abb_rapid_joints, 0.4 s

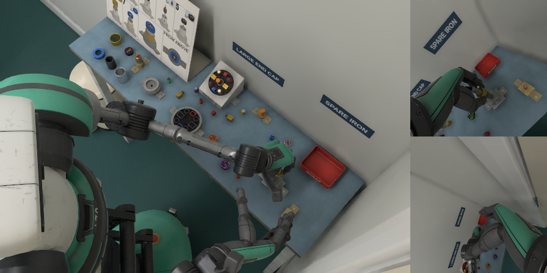R joints 17 13 -20 139 22 -82 110, 435 -10 378, 34 92 -22, 80 -40 -44, 96, tips 15 -12 123, 21 106 124, 4 106 125, -13 107 122, -28 104 102. L joints 26 18 -33 98 -2 -89 56, 526 151 106, 1 0 -100, -91 -42 -1, 15, tips 17 -30 124, 25 -61 126, 5 -59 125, -10 -43 56, -22 -41 51. Torso joints 390. Base. Camera 320 -202 1166, 2 41 -91, 99 -11 -3
T_ROB_R: MoveAbsJ [16.9,13.3,-20.0,139.0,22.4,-82.4,110.4], vmax, fine, tool0;
T_ROB_R: g_MoveTo 96.0;
T_ROB_R: Set_thumb [14.9,-12.0,123.1];
T_ROB_R: Set_index [21.1,105.7,124.2];
T_ROB_R: Set_middle [3.9,106.3,125.3];
T_ROB_R: Set_ring [-12.5,106.7,121.6];
T_ROB_R: Set_little [-28.1,104.4,102.2];
T_ROB_L: MoveAbsJ [26.2,18.1,-33.3,98.0,-2.4,-88.7,56.0], vmax, fine, tool0;
T_ROB_L: g_MoveTo 15.3;
T_ROB_L: Set_thumb [17.2,-29.8,124.0];
T_ROB_L: Set_index [25.5,-61.5,125.7];
T_ROB_L: Set_middle [5.1,-58.7,124.5];
T_ROB_L: Set_ring [-10.3,-42.8,55.9];
T_ROB_L: Set_little [-21.7,-41.4,51.2];
Set_torso [389.8];
Set_base [0.0,0.0,0.0];

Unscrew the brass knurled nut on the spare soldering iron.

T_ROB_R: MoveAbsJ [16.9,13.3,-20.1,139.0,22.3,-82.4,110.4], vmax, fine, tool0;
T_ROB_L: MoveAbsJ [31.9,5.4,-32.5,84.4,-17.4,-105.8,81.2], vmax, fine, tool0;
T_ROB_L: g_MoveTo 1.8;
T_ROB_L: Set_thumb [18.7,-48.3,118.1];
T_ROB_L: Set_index [21.0,-48.7,121.7];
T_ROB_L: Set_middle [6.0,-53.2,121.8];
T_ROB_L: Set_ring [-10.6,-42.3,56.4];
T_ROB_L: Set_little [-21.2,-41.4,51.2];
Set_base [0.1,0.0,0.0];
